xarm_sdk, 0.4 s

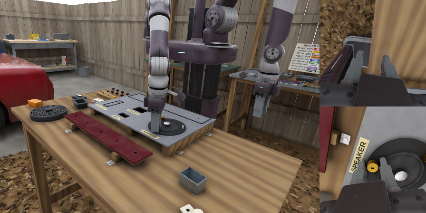R 403 167 73, 0 -1 -100, -84 -55 0, 29. L 103 432 133, 0 0 -100, 100 -6 0, 38. Base. Camera 913 643 413, -69 -63 -35, -68 73 5
right.set_servo_cartesian([402.8, 166.8, 72.8, 179.8, -0.3, -56.7])
right.set_gripper_position(267)
left.set_servo_cartesian([103.1, 431.8, 133.2, 180.0, -0.1, 86.5])
left.set_gripper_position(347)
base.move(0.0, 0.0, 0.0)

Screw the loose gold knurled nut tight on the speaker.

right.set_servo_cartesian([402.9, 167.6, 73.2, 179.7, -0.3, -7.6])
left.set_servo_cartesian([103.3, 431.7, 133.2, 179.9, -0.2, 86.5])
